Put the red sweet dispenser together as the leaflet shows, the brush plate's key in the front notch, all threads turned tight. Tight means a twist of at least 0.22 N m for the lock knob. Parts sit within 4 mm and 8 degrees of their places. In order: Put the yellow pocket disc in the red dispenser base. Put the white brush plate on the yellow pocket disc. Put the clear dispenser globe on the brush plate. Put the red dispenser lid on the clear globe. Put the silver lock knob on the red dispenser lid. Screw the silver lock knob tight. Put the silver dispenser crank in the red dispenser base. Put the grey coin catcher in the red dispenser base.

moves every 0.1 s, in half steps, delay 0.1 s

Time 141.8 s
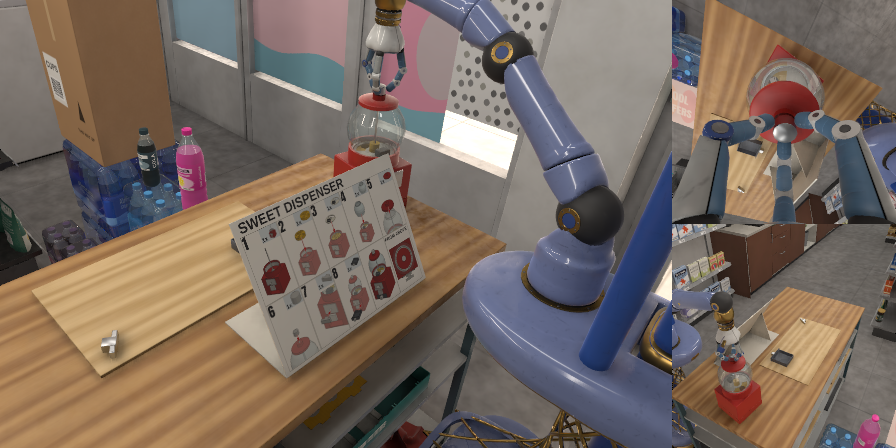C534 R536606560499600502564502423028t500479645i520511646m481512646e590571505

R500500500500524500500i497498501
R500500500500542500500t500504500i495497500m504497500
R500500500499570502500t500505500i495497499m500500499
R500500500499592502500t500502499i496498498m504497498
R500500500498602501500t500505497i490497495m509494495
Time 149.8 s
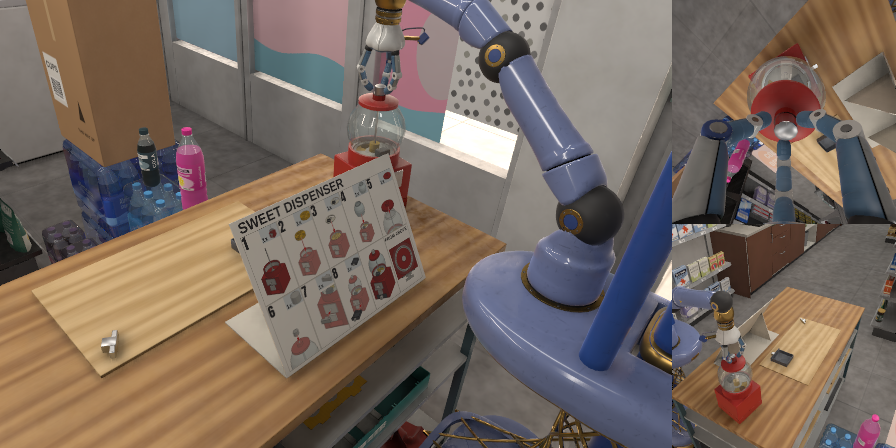C534 R536605560499600502468501405034t500475646i522512647m478513647e588570503

R502500499501398498500
R500500500501404498500
R500500500500412500500e509506510
R500500500500444500500
hold
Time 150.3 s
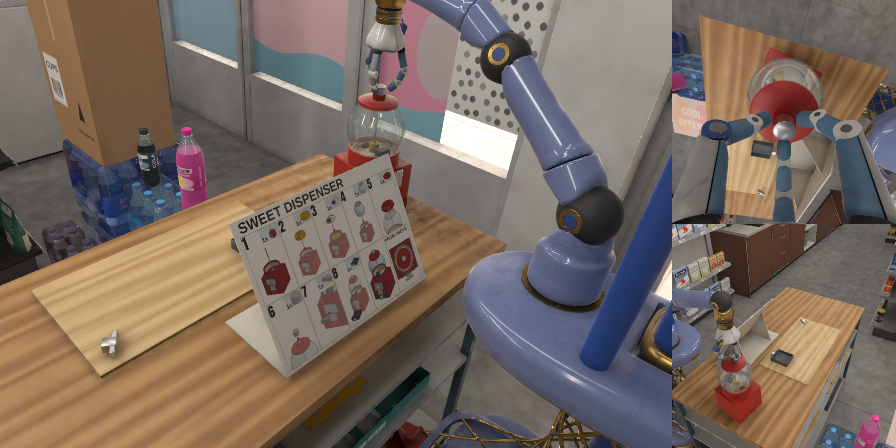C534 R536605560499600501557502418034t500475646i522512647m478513647e589571505

R499498498500496500500
hold
hold
R500500500
hold
R500502500
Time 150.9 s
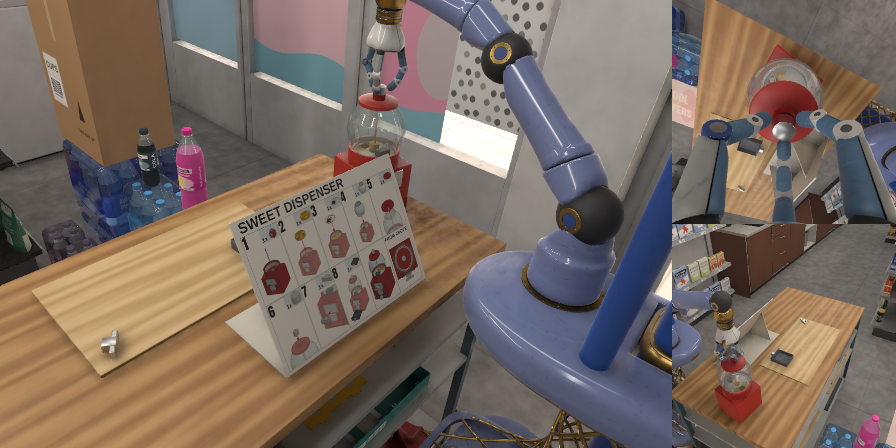C534 R536605560499600501565502424034t500475646i522512647m478513647e590571505

R498504501
hold
hold
hold
R500500500500504500500t500504500i497498500m504498500
R500500500500512500500t500505500i496498500m505497500
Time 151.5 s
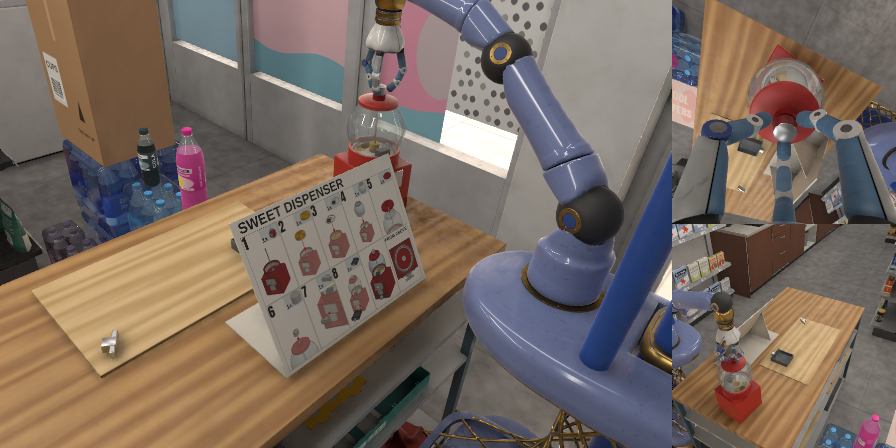C534 R536606560499600501565502424034t500475646i522512647m478513647e590571505

R500500500500526500500i496498500m505497500
R502498499500542500500t500505500i495498500
R502498499500568500500t500505500i499500500m501500499
R500500500499592502500t500501500i497499499m505497498
R500500500499602502500t500505497i492496496m510494495
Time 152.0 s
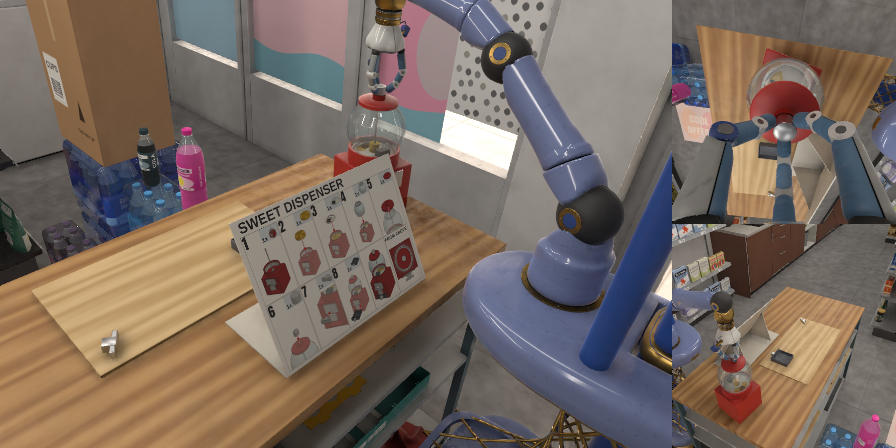C534 R536606560499600502534502406025t500481647i518510647m481511648e589570504

R500500500498604501500t500508495i486493493m514491493
R500498500500604500500t500510495i485493492m514490492
R500498500501604502500i484494492m513490493
R500496500499604502500m512490493
R500496500499602502500i484495493
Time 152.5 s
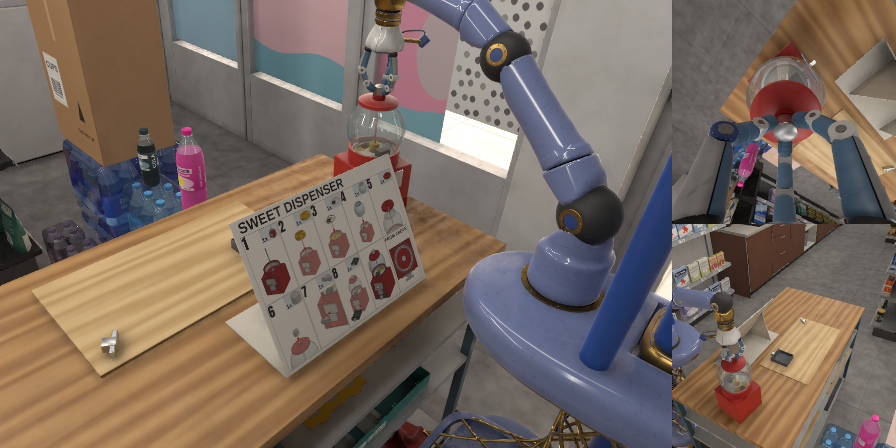C534 R536606560499600502440501420022t500482646i519508646m484511646e588569503

R498496501499602502500
R498496501499604502500
R498496501501604502500
R499496502501602502500i483497493m511491494
R499496502499602502500
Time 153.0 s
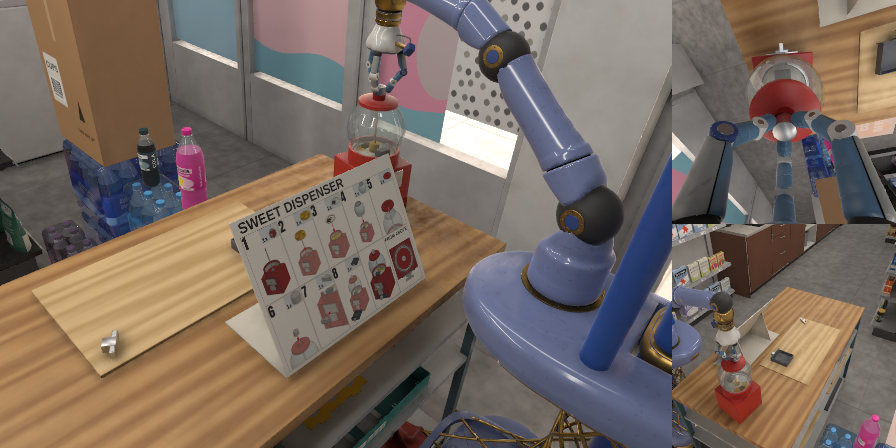C534 R536606560499600501400499508022t500481646i519507646m484509646e587569501

R499496502499604502500e499504502
R499496502499604502500
R501496502501604502500
R501496502501604502500i485498494m512493494
R501496502499604502500
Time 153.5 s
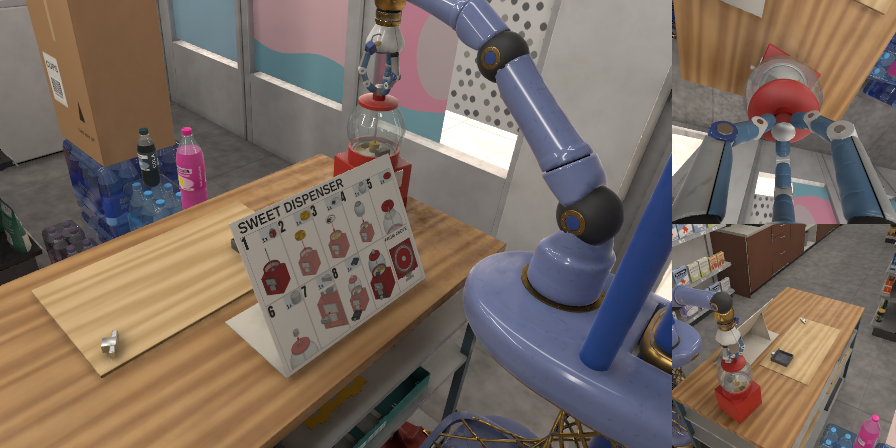C534 R536606560499600501452499588022t500481646i517508646m483508646e586569501

R501496504499604502500
R501496502501602502500
R501496502501602502500
R501496502501604502500t500511495i487496494m514494494
R501494502501606502500
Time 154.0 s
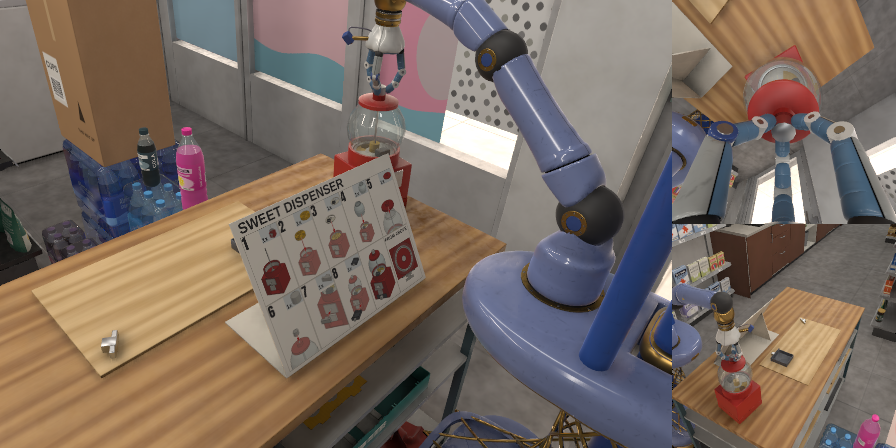C534 R536606560499600501548500588022t500481646i516509646m482508647e585569499

R501494502501604502500
R501496502501604502500
R501496502501604502500
R502494501499604502500i488494494m515493493
R501494502499604502500
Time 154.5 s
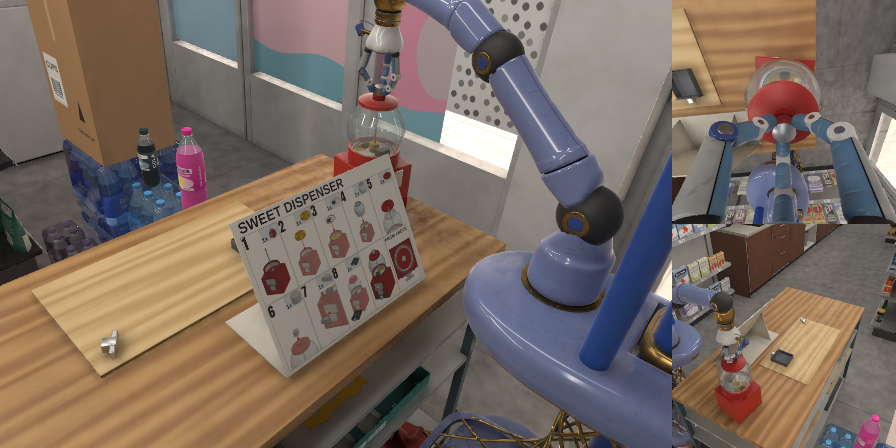C534 R535606560499600501600501507022t500482646i516509646m482509647e583569498

R501496502501604502500
R502496501501596502500
R502494501500558500500
R500496500500520500500
hold
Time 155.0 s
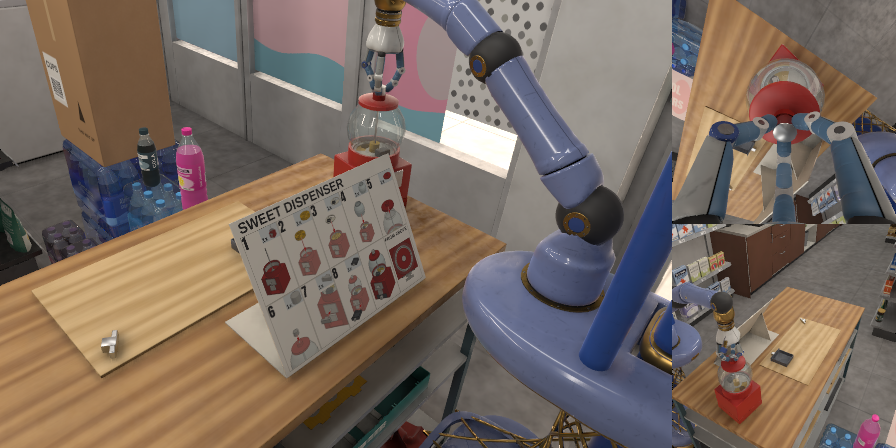C534 R535606560499600501571501429022t500482646i517509647m483510647e582569498

hold
Rt500505497i490496495m510493495
Rt500506497m510492494
R502496499502496499500t500503499i495498498m505496498
R502496501502492499500t500501500i499500500m501500500
R500496500500476500500t500499500i501500500m500501500
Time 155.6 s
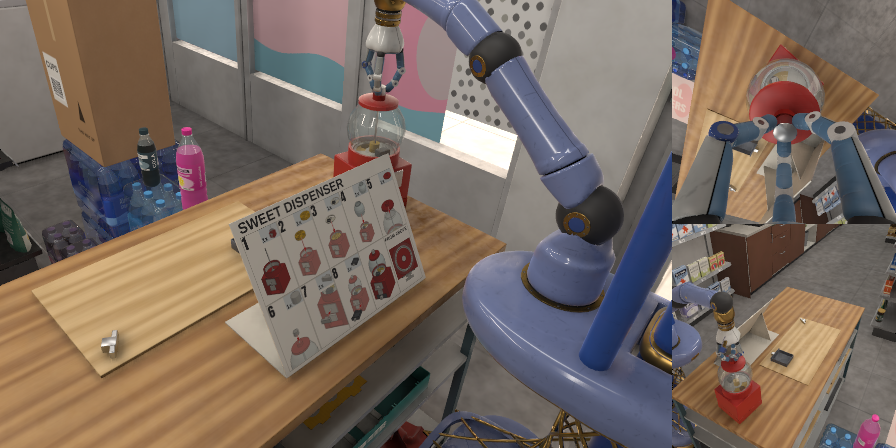C534 R535606560499600502570502429023t500482646i517510647m482510647e582569497

R500498500500454500500i501500500m500501500
R502498499499432498500t500498499i502500499m499501499
R502498499501412498500t500497499i502501499m499502499
R500500500501400498500t500496500i503502500m497502499
R500500500499396498500t500498500i503502500
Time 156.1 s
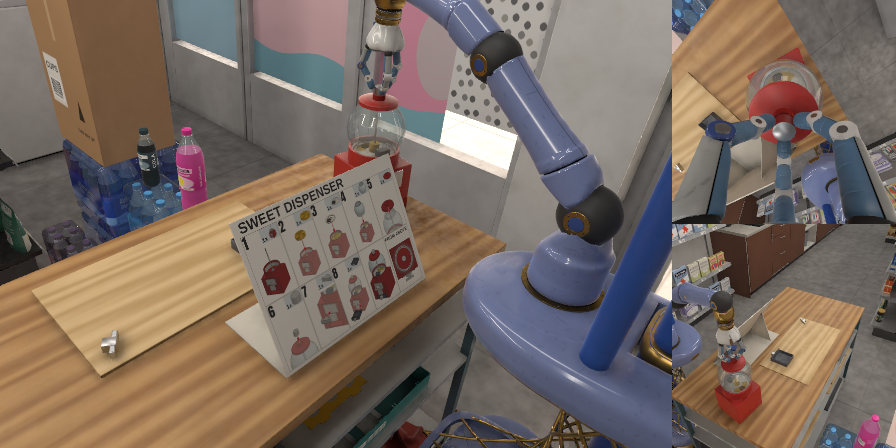C534 R536606560499600502596502473028t500479645i519511646m480512647e582569498

R500500500499396498500t500498501
R500502500502396499500m499500500
R502500499502396499500m501499500
R502498499499396498500t500499500
R501498502499396498500t500499500
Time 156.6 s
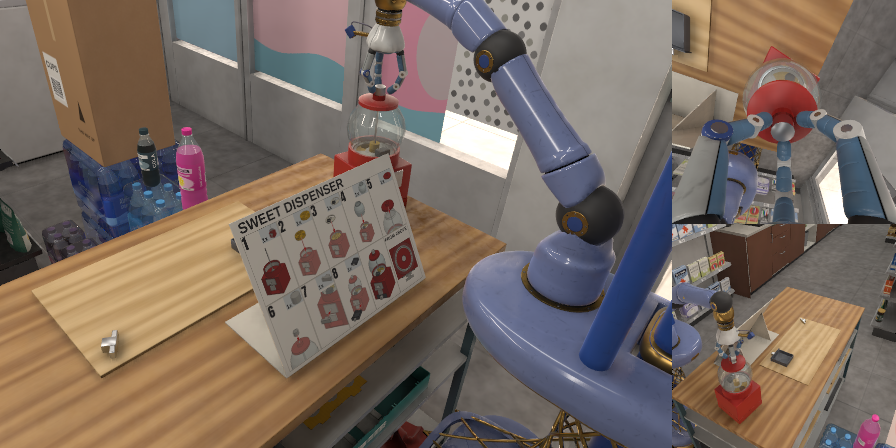C534 R536606560499600502574500567034t500476646i522513647m477513647e584568499

R500500500501396498500
R500500500501396498500
R499500498499396498500
R500502500499396498500
R500500500502396499500
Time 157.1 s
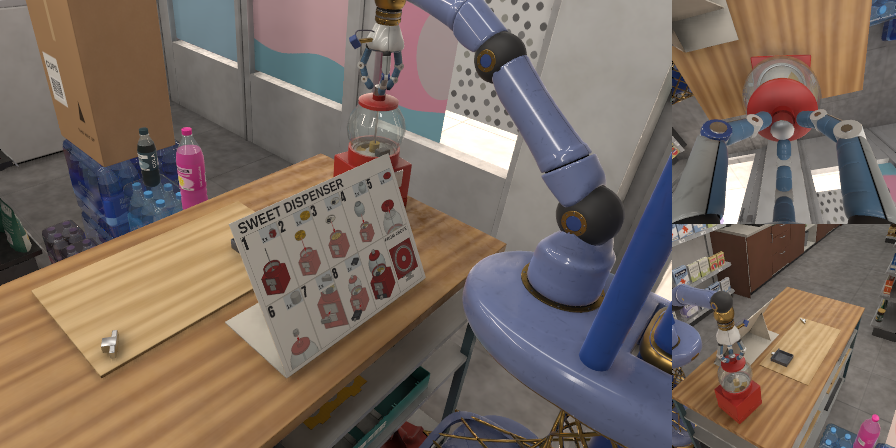C534 R535606560499600501483499599034t500475646i522513647m478512647e585570500

R500498500502396499500
R500500500501398498500
R500500500501398498500
R502500499499398498500
R502500499499396498500
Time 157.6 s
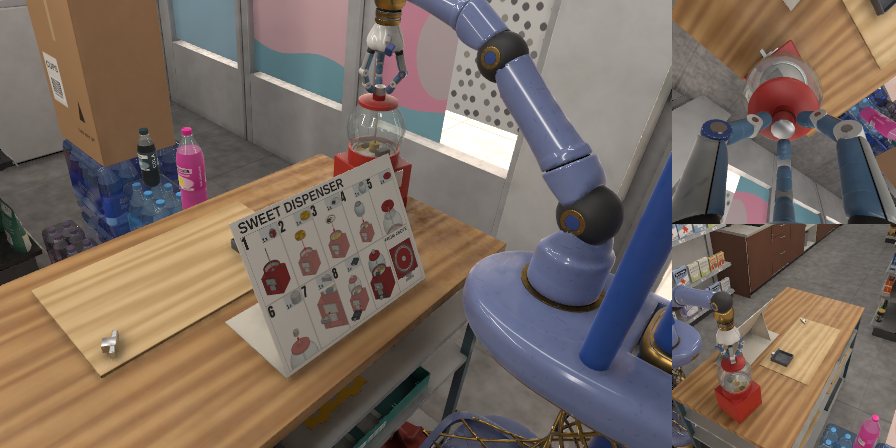C534 R535606561499600501408498539034t500475646i522513647m478512647e586569501

R500500500501396498500
R500498500502396499500
R500498500502396499500
R500500500501422498500
R500500500501464498500e506504507
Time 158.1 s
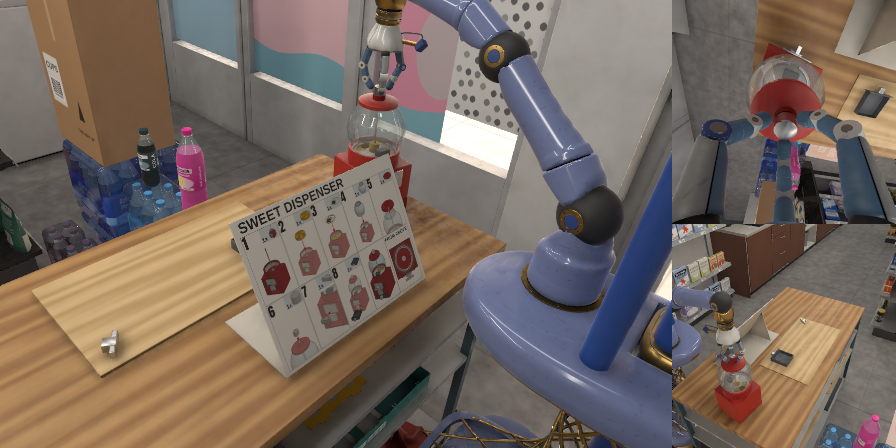C534 R536606560499600501418500443034t500475646i522513647m478512647e588570503

R499500498500490500500
hold
hold
R500498500500506500500t500505500i495497500m505497500
R501498502500512500500t500509500i491495500
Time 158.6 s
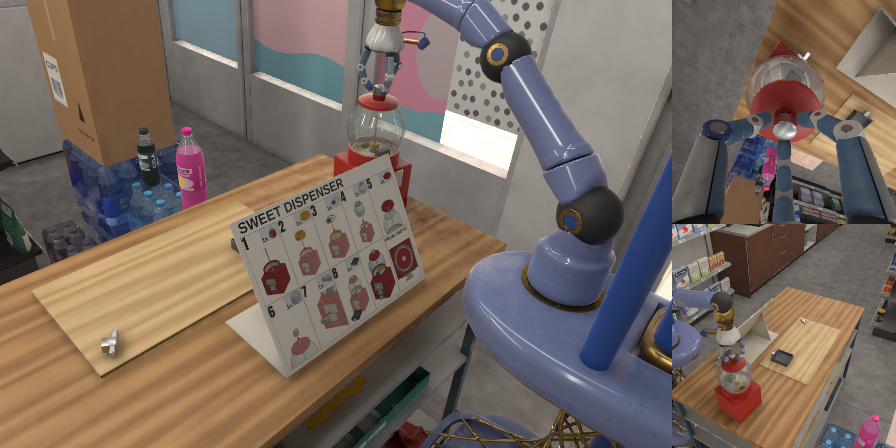C534 R536606560499600501429500430034t500475646i522513647m478512647e589570504

R500500500500524500500t500504500i496498500m505497499
R500500500500542500500t500504500i500500499m505497499
R500500500499570502500t500503499i493497497m505497498
R498500501499592502500t500509496i486493493m512493494
R500500500498602501500t500514493i478489489m517489490
